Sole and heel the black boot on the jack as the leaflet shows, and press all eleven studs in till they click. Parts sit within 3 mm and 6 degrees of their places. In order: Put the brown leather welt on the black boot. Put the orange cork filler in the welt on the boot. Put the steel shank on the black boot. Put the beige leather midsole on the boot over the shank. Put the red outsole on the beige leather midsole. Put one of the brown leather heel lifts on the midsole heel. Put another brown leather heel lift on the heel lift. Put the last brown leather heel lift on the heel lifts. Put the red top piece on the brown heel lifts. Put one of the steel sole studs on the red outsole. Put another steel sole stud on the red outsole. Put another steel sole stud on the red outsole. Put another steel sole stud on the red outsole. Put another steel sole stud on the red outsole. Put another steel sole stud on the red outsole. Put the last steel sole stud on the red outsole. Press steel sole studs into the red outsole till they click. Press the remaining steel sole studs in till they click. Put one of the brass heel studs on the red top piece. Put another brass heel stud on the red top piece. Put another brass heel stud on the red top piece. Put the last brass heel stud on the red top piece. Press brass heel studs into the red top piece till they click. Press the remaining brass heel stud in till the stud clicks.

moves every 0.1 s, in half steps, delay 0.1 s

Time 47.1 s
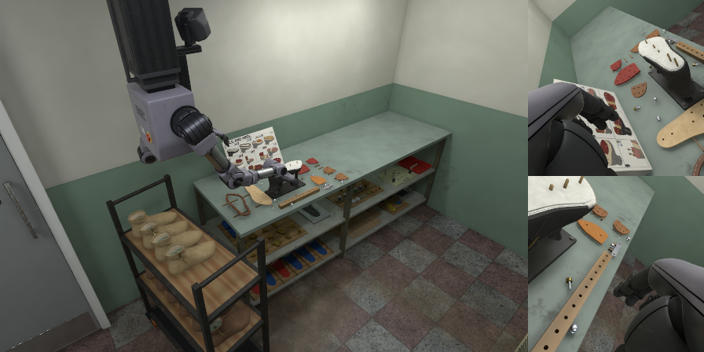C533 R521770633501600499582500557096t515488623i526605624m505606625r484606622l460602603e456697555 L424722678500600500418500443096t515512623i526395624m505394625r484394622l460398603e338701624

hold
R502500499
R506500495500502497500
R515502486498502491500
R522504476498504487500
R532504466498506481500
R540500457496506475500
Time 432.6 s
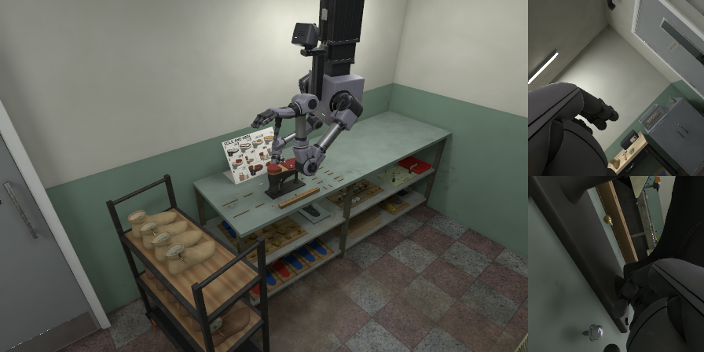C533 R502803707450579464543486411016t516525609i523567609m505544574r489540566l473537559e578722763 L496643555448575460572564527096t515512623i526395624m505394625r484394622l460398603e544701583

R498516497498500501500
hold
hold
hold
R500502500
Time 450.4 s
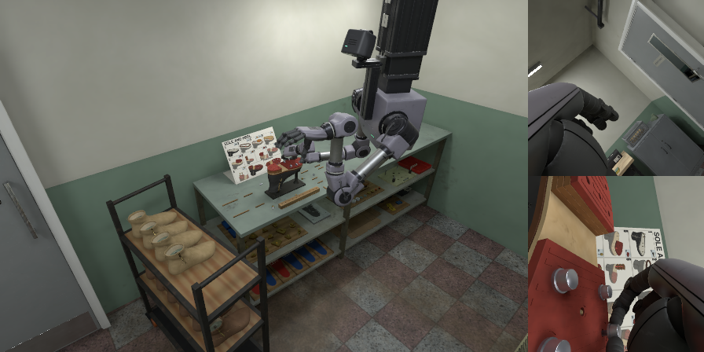C533 R529762707497578563402486513003t516532608i522556610m505544565r488542557l472539552e635730675 L519643508439575474576564508096t515512623i526395624m505394625r484394622l460398603e572701524

hold
Rt501502500i500498499
Rt501500500i500499500
Rt500499500i500501500
hold
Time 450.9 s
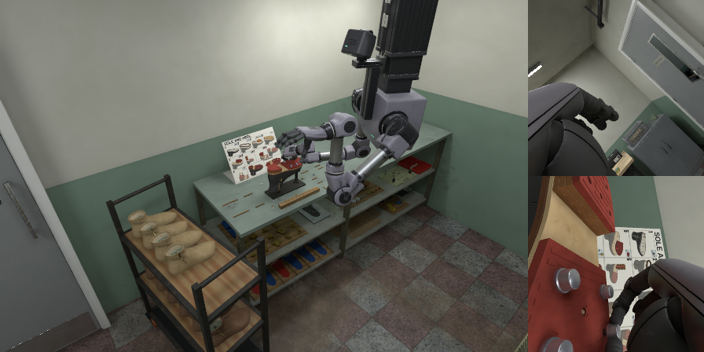C533 R529762707497578563402486513004t516531608i522557610m505544565r488542557l472539552e635730675 L519643509439575474576564508096t515512623i526395624m505394625r484394622l460398603e572701524

Rt500499499i500501499
Ri500502500
Rt500495500i501506500
Rt500492501i501510500m500499505r500499504l500499504
Rt500494501m500500506r500499505
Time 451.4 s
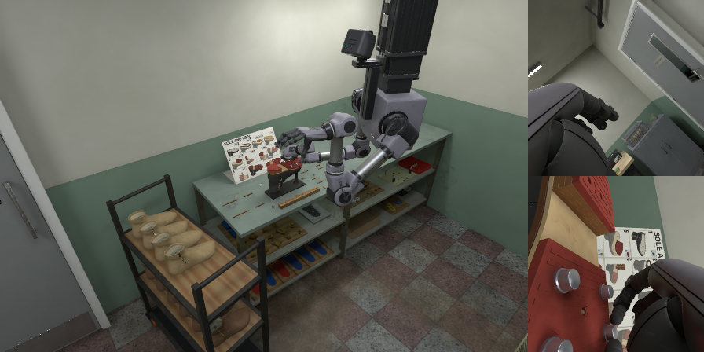C533 R529762707497578563402486513010t516528608i522561610m505544565r488542557l472539552e635730675 L519643509439575474576564508096t515512623i526395624m505394625r484394622l460398603e572701524

Rt500499501m500499507r500499506l500499505
Rt500501500i500501500m500500505r500499505l500499504
hold
Rl500500502
Rm500500501r500500501l500500501
R502496499
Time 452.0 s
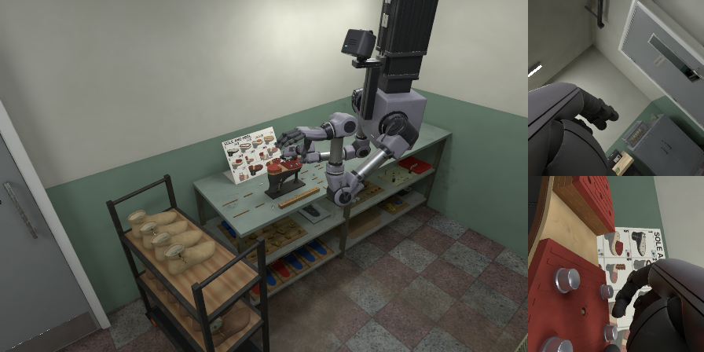C533 R529762707497578563402486513016t516525608i523568610m505543573r489540565l473538559e635730675 L519643509439575474576564508096t515512623i526395624m505394625r484394622l460398603e572701524

R500490497
R502478499
R502462503
R504456512
R505460516
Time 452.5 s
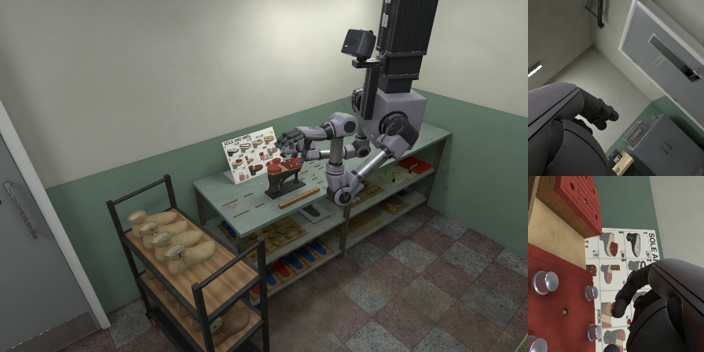C533 R530756708497578563402486513016t516525608i523567610m505543574r489540566l473538559e635729677 L519643509439575474576564508096t515512623i526395624m505394625r484394622l460398603e572701524

R505474514
R503486508
hold
hold
hold
R520502510490506503500
